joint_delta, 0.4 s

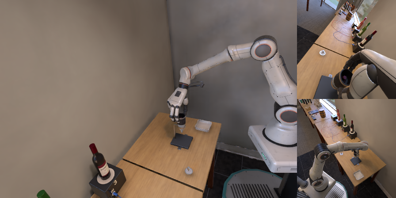R joints 26 20 98 21 72 -117, 608 -123 228, -2 0 -100, 64 77 -1, 65, tips 21 23 176, 33 110 177, 8 110 178, -14 57 89, -31 56 82. Torso joints 555. Base. Camera 617 760 880, 18 -86 -48, -98 -12 -16

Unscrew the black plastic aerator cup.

R463380659583180901499t500501500i500500500m500500500r500500504l501499502 B500500500
